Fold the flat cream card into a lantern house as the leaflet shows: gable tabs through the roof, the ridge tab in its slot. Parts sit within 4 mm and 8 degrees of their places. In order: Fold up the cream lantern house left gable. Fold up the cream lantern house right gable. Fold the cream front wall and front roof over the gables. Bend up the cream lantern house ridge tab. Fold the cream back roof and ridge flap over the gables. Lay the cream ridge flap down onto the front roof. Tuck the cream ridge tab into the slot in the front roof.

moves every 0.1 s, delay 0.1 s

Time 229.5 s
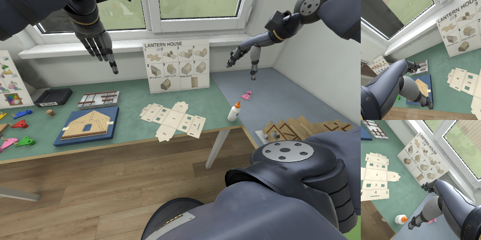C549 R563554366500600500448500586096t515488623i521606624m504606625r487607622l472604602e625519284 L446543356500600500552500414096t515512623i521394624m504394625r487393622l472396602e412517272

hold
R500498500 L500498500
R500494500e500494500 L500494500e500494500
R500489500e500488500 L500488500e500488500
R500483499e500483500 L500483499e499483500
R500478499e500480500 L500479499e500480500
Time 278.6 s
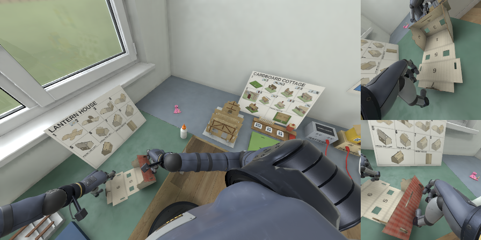C549 R465655312462591483456499590029t516516607i516578607m506544574r490540566l479539560e575620302 L413665291497600506447504415029t516484607i516423608m506457575r490460566l478461560e373558223

L500502502499518498500
L500502501499518498500
L501502501499518498500
L500503501500517498500e504504512
L500503501500517498500e503507507
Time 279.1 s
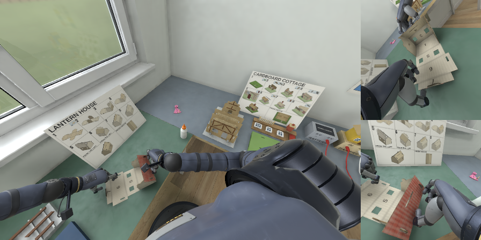C549 R465655312462591483456499590029t516516607i516578607m506544574r490540566l479539560e575620302 L414666292503600505421505439029t516484607i516423608m506457575r490460566l478461560e375554234

L500502500499515498500
R500500500 L500502500499511499500e502507504
L500501501500506500500
hold
hold
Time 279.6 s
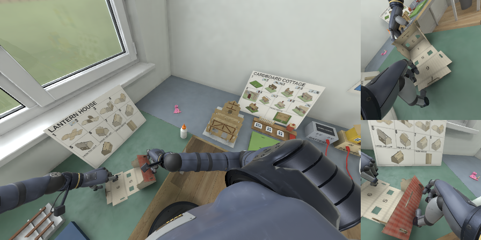C549 R465655312462591483456499590029t516516607i516578607m506544574r490540566l479539560e575620302 L414666292506600503410506456029t516484607i516423608m506457575r490460566l478461560e376557236

hold
L500504498500499498500
L499509497500498497500
L500511498500499499500e500513495
L503510501499500501500e501511498
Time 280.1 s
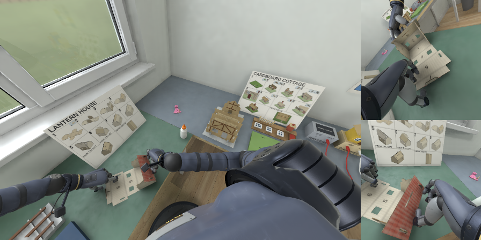C549 R464655312462591483456499590029t516516607i516578607m506544574r490540566l479539560e575620302 L413669291508600503411509455029t516484607i516423608m506457575r490460566l478461560e376560235

L506506503
L509501505
L508493504501500499500e499499497
L504484502t500499500e496496490
L504476501501500498500t500499499e494490485
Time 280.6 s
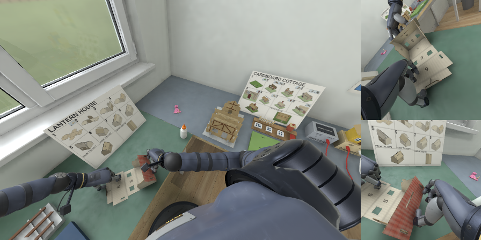C549 R464655312462591483456499590029t516517607i516578607m506544574r490540566l479539560e575620302 L416669292507600503411508455030t516484607i516423608m506457575r490460566l478461560e377562235

L506471502501500497500e494488485
L509469504502500496500e495489487
L511468506503500494500
L514468507504500490500
Rt501500500 L516467509506500487500
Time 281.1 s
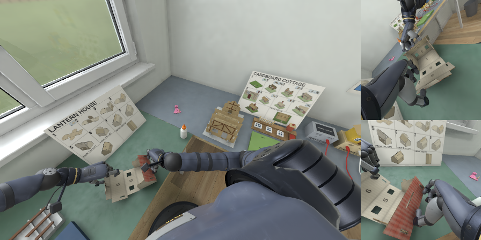C549 R465655312462591483456499590029t515517607i516578607m506544574r490540566l479539560e575620302 L421652295515599508412517455029t516484607i516423608m506457575r490460566l478461560e374557228

L519469510508500485500
L521473511508500484500
L522481512508500483500
L523488514508499483500
Rt502499499 L526491515508499484500
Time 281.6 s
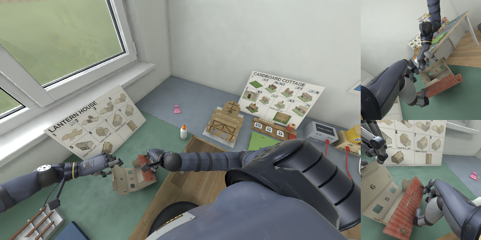C549 R465655312462591483456499590029t516517607i516578607m506544574r490540566l479539560e575620302 L433637302543588521422548460028t516483607i516423608m506457575r490460566l478461560e373563222

L528492515508500485500
Rt500499500 L527494514507500487500
Rt499500500 L526496513506500488500t499500500
L523499511506500488500
Rt499500500 L518503509506500488500
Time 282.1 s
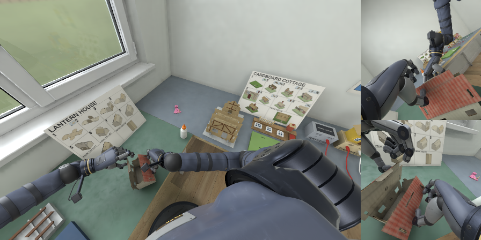C549 R464655312462591483456499590029t517516607i516578607m506544574r490540566l479539560e575620302 L449633310564570532437571468028t516483607i516423608m506457575r490460566l478461560e377577225

L511505506506499488500
Ri499500501 L506506503506499489500t500501500
L502509501506500490500
L499512499505500490500t501501500
L496514497504500492500
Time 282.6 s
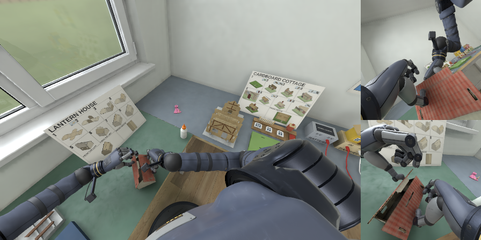C549 R464655312462591483456498590029t516516607i516578608m506544574r490540566l479539560e575620302 L453635312577551539454586477028t515483607i516423608m506457575r490460566l478461560e384590227

L493515496503500494500
L493514496
L494513497499500501500
L498510499497500504500
L501507501496500507500
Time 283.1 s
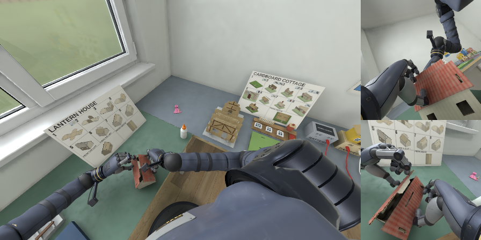C549 R465655312462591483456498590029t516516607i516577608m506544574r490540566l479539560e575620302 L450643310579546540459589479028t516483607i516423608m506457575r490460566l478461560e388597228

L504504502496500508500
L506501503496500508500
L508500504497500507500e495489506
Ri500500499 L508499504497500506500e496490506
L508500504497500505500
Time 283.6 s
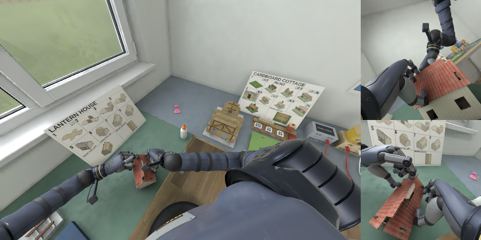C549 R465655313462591483457498590029t516516607i516578608m506544574r490540566l479539560e575620302 L452644312572560536447580473029t516484607i516423608m506457575r490460566l478461560e385592229

L508500504498500504500
Ri500500501 Lt500501501
Rt501500500
L500498499501501498500t500501500
L496495498502501496500
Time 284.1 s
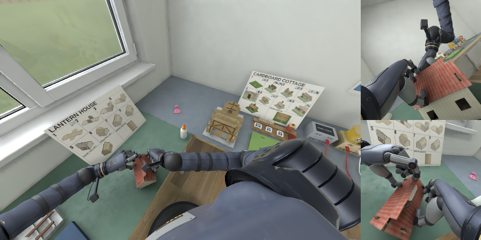C549 R465655313462591483457498590029t515517607i516577607m506544574r490540566l479539560e575620302 L453644312568564535443576470029t516484607i516423608m506457575r490460566l478461560e384589230

Ri500500501 L496496499
Lt500499500
hold
hold
L498501501502501496500t500496499i500504500
L497503501503503494500t501494499i501510500
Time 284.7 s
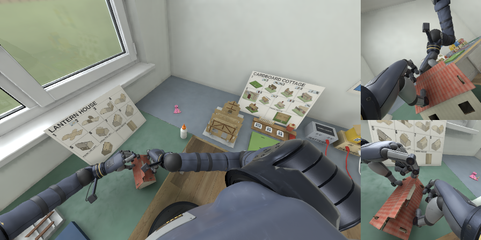C549 R464655312462591483456499590029t516516607i516577608m506544574r490540566l479539560e575620302 L452643312570562535445579472029t516484607i516423608m506457575r490460566l478461560e384590229

L498502501i501505500
L501500502499501502500i501505500
L503499501497500506500i500503500
L503499501496500509500t500499500i500503500
L504500502494500513500t500497500
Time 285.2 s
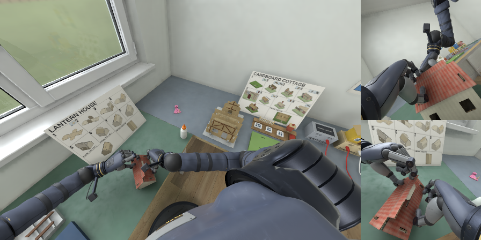C549 R464655312462591483456499590029t516516607i516577608m506544574r490540566l479539560e575620302 L452643312572561534445579474018t517477606i517432608m506457575r490460566l478461560e385590231

L506501503492500517500
L505501502492500518500i501504499m500500499r500500499l501500499
L504501502492500517500t500494498i501508497m500500497r500500497l501500497
L504502502492500515500t501491497i502510496
L503502501493500515500t500500501i499497502m500500501r500500501l500500501
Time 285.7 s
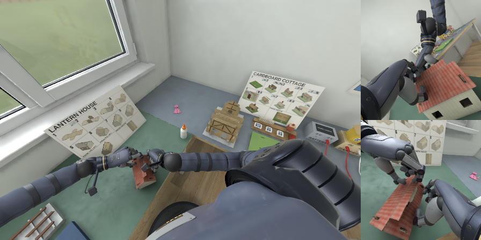C549 R464655312462591483456499590029t516516607i516577608m506544574r490540566l479539560e575620302 L454644313551583524425556465011t517473606i518436606m506457573r490460565l479461559e381577236

L502503501493500515500i498492504
R501499500 L502503501493500514500i498490505
R503496501 L502504501494500513500i498492504
R507492503 L501506501494500513500i498492505
R512486505e511492509 L500507501494500512500
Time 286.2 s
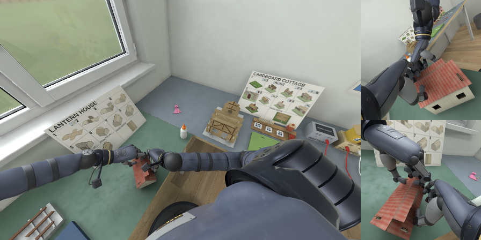C549 R465654313462591483456498590029t516517607i516577608m506544574r490540566l479539560e576620303 L454645313527595512414530459012t517473606i518434605m506457574r490460566l479461559e382559249

R516481506e514489511 L500507501495500511500
R517478506e515488510 L501506500495501510500i499497503
R516478504e514488508 L500505499495501511500
R515480503e513488507 L500505499495500512500t500499500i500501499
R513483502e511490506 L501504500494500512500t500496499i501507496m500500499r500500499l500500499
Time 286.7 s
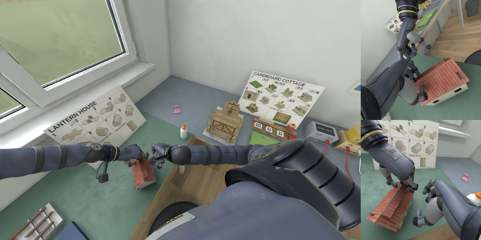C549 R473644315462591483456498590029t516517607i516577608m506544574r490540566l479539560e583614307 L453648313507600503410507457016t517473606i516427611m506457574r490460566l479461559e391544262

R509487502e508492505 L501504500495500510500t501496499i502509495m500500498r500500498l500500498
R506492501 L501504500497500507500t501496499i501505497m500500498r500500498e517491513
R503496501 L500504500498500503500i500503499r500500498
Lm500500499l501500499
hold
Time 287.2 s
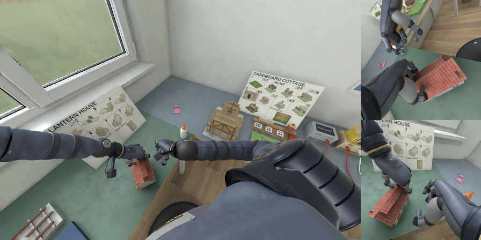C549 R478638316462591483456498590029t516517607i516577608m506544574r490540566l479539560e587610309 L452649313491600496410490457014t517473606i517432606m506457571r490460564l478461558e402535272

Lr500499499
Lm500500499
Ll500500499
R499500501 Li500502500r500500499
R498500501 Lm500500499
hold
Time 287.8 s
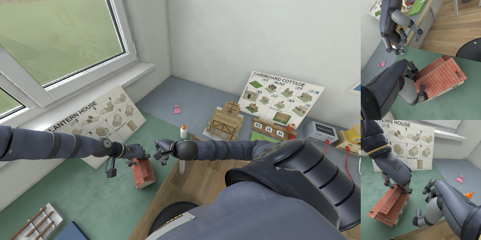C549 R478638316462591483456499590029t516517607i516577608m506544574r490540566l479539560e587610310 L452649313491600496410490457014t517473606i517432606m506456571r490459562l479460556e402535272

hold
R500500501 Lm500500499
hold
L500503500t500498499i500501500
L500501500t500499500i500501500m500500501
L501501500t500502500i500498500
L502500500t500504501i500497500
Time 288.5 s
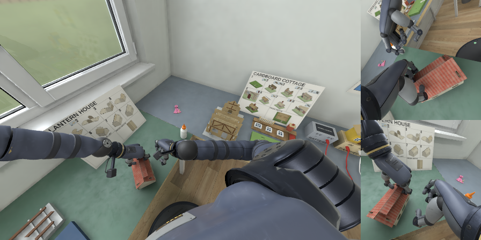C549 R478638316462591483456499590029t516517607i516577608m506544574r490540566l479539560e587610310 L452649312491599496410490457014t517473606i517432607m506456570r490459562l479460556e402535272

L503499501t499505500i499495500
L504499501t499508501i499492500m500500501r500500501l500500501
L503498501500500499500m500500503r500500502l500500502
L502495501502499496500t500505501i500497501
L501492500503499493500t500502500m500500503r500500502l500500502
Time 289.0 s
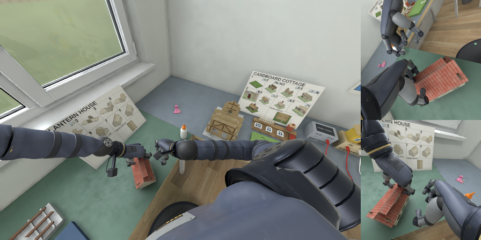C549 R478638316462591483456499590029t516517607i516577608m506544574r490540566l479539560e587610309 L453648313492600496410491457027t516482607i516423607m506456572r490459563l479461557e403535272

L500490499505499490500m500500502r500500502
L499489498506500487500
L497489498507500485500r500500501l501500501
L495491498508500484500
L493495497507500485500
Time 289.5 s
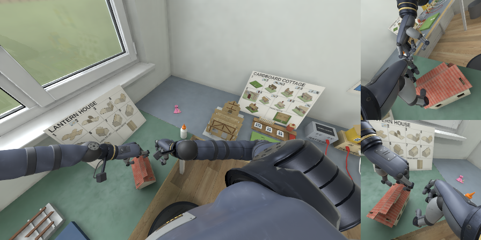C549 R478638316462591483456499590029t516517607i516577608m506544574r490540566l479539560e587610310 L454642313515599507411517457028t516483607i516423608m506456574r490459566l479461559e388545258

L494499497506500487500
L496502498505500489500
L497502499504500493500
L499501500
L500501500500500499500
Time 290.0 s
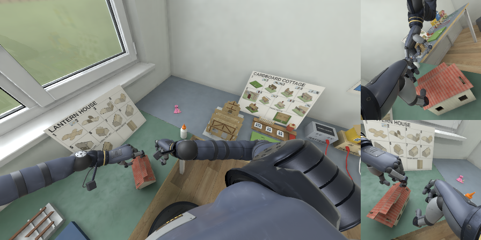C549 R478638316462591483456499590029t516517607i516577608m506544574r490540566l479539560e587610310 L452641312534593516417537459028t516483607i516423608m506456574r490459566l479461560e379563241

L501500500
hold
hold
L500501501t500496500i500504500
L501502502t501492500i500505500
L501503501t500494499i500506499m500500499r500500499l500500499
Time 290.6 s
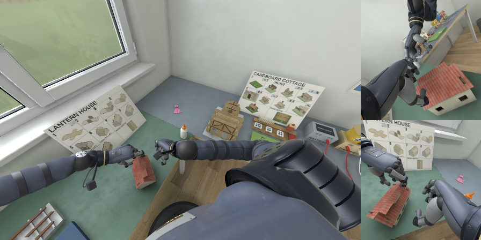C549 R478638316462591483456499590029t516517607i516577608m506544574r490540566l479539560e587610310 L452642312534593516417538459025t516481607i516425608m506456574r490459566l479461560e379564241

L501504501t500499500i500503500m500501500r500500501l500501500
L501505500t501500500i500505500r500500501
L501505500500499501500t501500500m500500501l500500501
L500505501500499502500t500497500i500503500
L501505501499500504500t500498499i500502499
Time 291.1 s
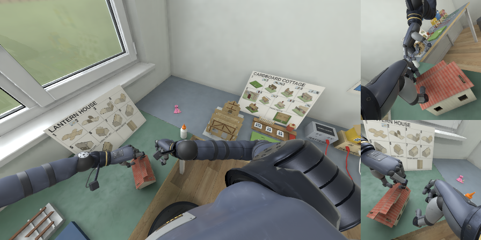C549 R478638316462591483456499590029t516517607i516577608m506544574r490540566l479539560e587610310 L453644313533593516417537459017t517477606i517432608m506457574r490460566l479461560e380565242

L502504501497500506500t501491497i502509496m500500497r500500497l500500498
L502503500496500507500t502485494i503515493l501500497
L501503500496500508500t501487496i502512495m500500497r500500497
L501503500496500509500t499506503i498491505m500500502r500500502l500500501
L500503500496500509500i497484508r500500502
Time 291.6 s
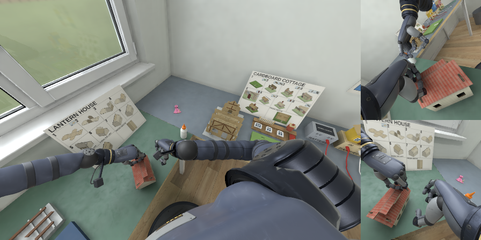C549 R478638316462591483456499590029t516517607i516577608m506544574r490540566l479539560e587610310 L453646313521597511413524457000t518462602i520445601m506457571r490460563l479461557e382558249

L499504499496500508500i496482508
L500506500496500507500t500503501i497486507r500500501l500500501
L500505500497500506500i498492503
L499503500498500505500i499497502
L499502499498500505500t500498500i499494501
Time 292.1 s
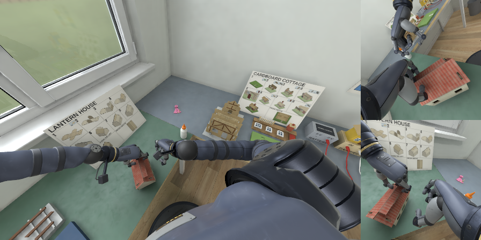C549 R478638316462591483456499590029t516517607i516577608m506544574r490540566l479539560e587610309 L452648312508600504411509456017t517473606i516424610m506457574r490460566l479461560e388547259

Lt500496499i500499499m500500499r500500499l500500499
Li500502498m500500498r500500498l500500498
Lm500500498r500500497
Lm500500498
Ll501499499
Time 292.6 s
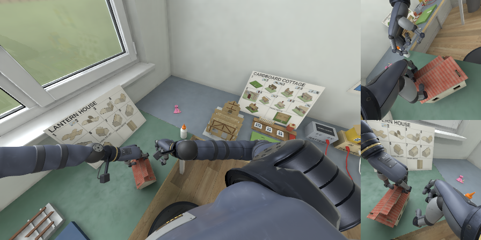C549 R478638316462591483456499590029t516517607i516577608m506544574r490540566l479539560e587610310 L452648312505600503411506456014t517470605i516424609m506457572r491460564l478461558e391544262

Lt500498500i500501499
Li501502497
Lt501498500
Li500501499
L500500500
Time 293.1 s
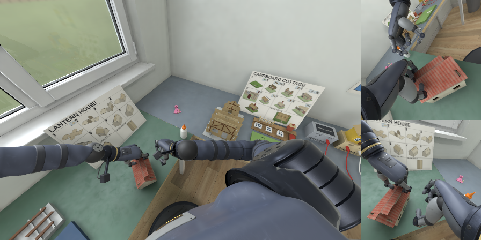C549 R478638316462591483456499590029t516517607i516577608m506544574r490540566l479539560e587610310 L452648312505600503411506456012t517469605i517426607m506456571r491460563l479460557e391544262

hold
hold
L501500500499499501500t500498499
L502499499499498501500t500501501i500500499
L503499500499498502500t498509502i500498500m500500502r500500502l500501501
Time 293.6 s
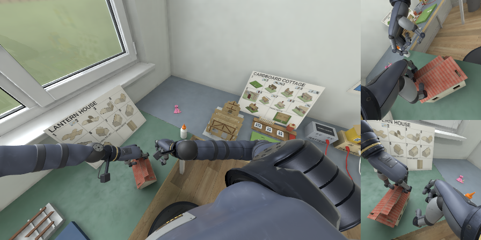C549 R478638316462591483456499590029t516517607i516577608m506544574r490540566l479539560e587610310 L452648312504600502411504455011t518468605i516426607m506457571r491460563l479460557e392543262

L503499502499499503500t498515503i500497501l500500502
L503498502499500502500t498514502m500500502l500500502
L504497502499500501500t499507499i499498500m500500502r499500502
L503494501501500498500m500500502
L501491500503500494500t500501499r500500501
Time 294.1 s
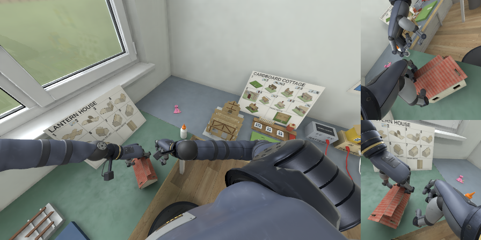C549 R478638316462591483456499590029t516517607i516577608m506544574r490540566l479539560e587610309 L454647313501600501411501454028t515483607i516422608m506457574r490460566l479460559e395540266

L499489499505500490500
L497490498506500489500
L497494499504500493500
hold
hold
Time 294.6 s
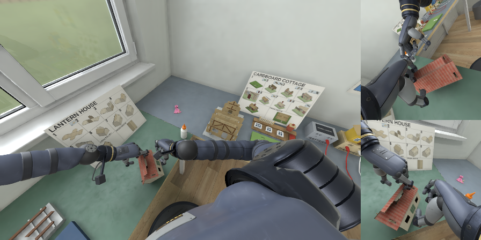C549 R478638316462591483456499590029t516517607i516577608m506544574r490540566l479539560e587610310 L454642313515598509413518454029t516484607i516422608m506457575r490460566l479460559e386548255

hold
Li500501499m501499500
hold
hold
hold
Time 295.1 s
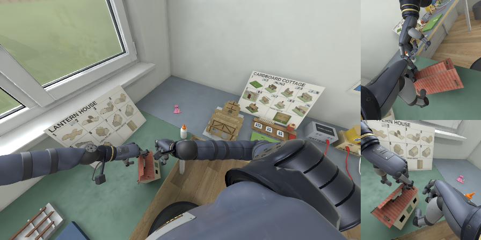C549 R478638316462591483456499590029t516517607i516577608m506544574r490540566l479539560e587610310 L454642313515598508413517454029t516484607i516423607m507456575r490460566l479460559e385548255

Lm499501499
Li500500501
hold
hold
hold
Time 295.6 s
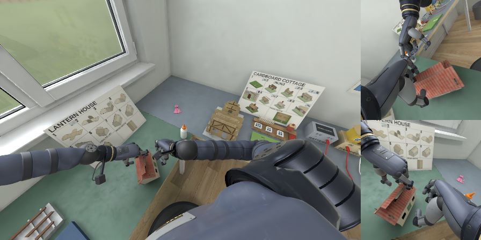C549 R478638316462591483456499590029t516517607i516577608m506544574r490540566l479539560e587610310 L454642313515598508413517454029t516484607i516423608m506457574r490460566l479460559e385548255

hold
hold
L500500501501498498500t501492500i501509500
L500500502502497496500t500496500i500503499
L500500502503497495500t501491498i501509497m500500498r500500498l500500498
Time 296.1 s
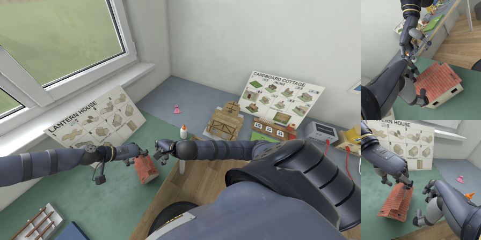C549 R478638316462591483456499590029t516517607i516577608m506544574r490540566l479539560e587610309 L454642313516598509413519454026t516482607i516425608m506457574r490460566l479460559e385549254

L500500503503496494500t501498500i501505500m500500501r499500500l500501500
L500501504503496494500t501499500m500500501
L500501504504496494500r500500501
L500500503503497495500t501497500
L500500501502498496500t500496499i500505498m500500499r500500499
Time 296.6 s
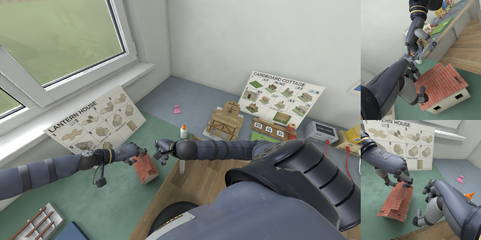C549 R478638316462591483456499590029t516517607i516577608m506544574r490540566l479539560e587610309 L454642315526595516419530449016t517476606i518433608m506457574r490460566l479461559e381559247

L500500501t501489496i502512495m500500497r500500497l501499498
Lt500499500i500501500m500499500r500499500l500499500
L500500500i499495502m500500502r500500501l500500501
Lm500500502
L500501500500499500500
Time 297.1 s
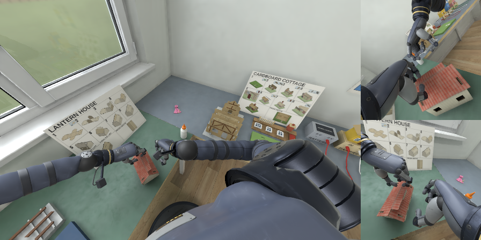C549 R478638316462591483456499590029t516517607i516577608m506544574r490540566l479539560e587610309 L454642316529594518421534448011t517472606i518435607m506457574r490460566l478461559e380562244

L500503500502498499500
L501506501503497497500
L501507501501498499500
L501506501499499502500
L502504501497500504500
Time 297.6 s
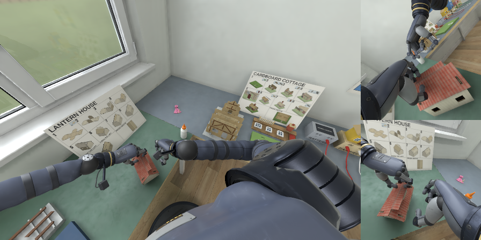C549 R478638316462591483456499590029t516517607i516577608m506544574r490540566l479539560e587610310 L455645317529593521424536446013t517473606i517433607m506457574r490460566l478461560e380566243

L502503501495500507500
L501503500494500508500i500499501
L500503500494500509500
L500503500494500509500
L500503500495500508500
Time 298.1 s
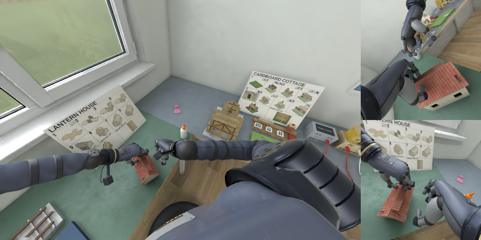C549 R478638316462591483456499590029t516517607i516577608m506544574r490540566l479539560e587610310 L455646316517598512420521444013t517473606i518433607m506457574r490460566l478461560e384555253

L499504499495500507500
L499504499494500507500
L499505499494501508500
L499506499494500508500i499500502
L498507498495500508500i499500503
